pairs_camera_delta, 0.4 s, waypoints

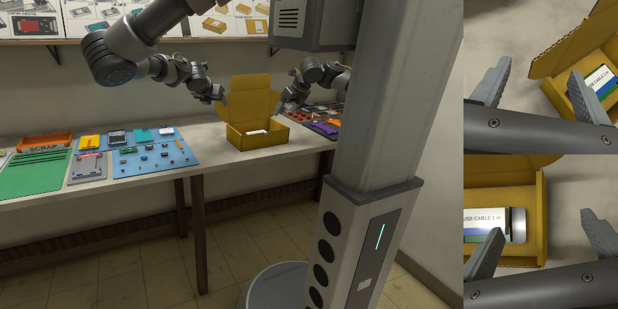R 224 -184 1146, -31 59 74, 82 -22 52, 86. L -60 -209 1083, 29 22 93, 93 15 -32, 64. Base. Camera 463, 1 -90 -44

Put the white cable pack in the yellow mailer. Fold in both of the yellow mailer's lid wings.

R: position x=+69 y=-31 z=+26 rotation rx=+9.9 ry=-14.8 rz=+0.5 grip=-10 | L: position x=+0 y=+0 z=+0 rotation rx=-0.1 ry=-0.1 rz=-0.1 | base forward=+0 left=+0 turn_left=+0.0
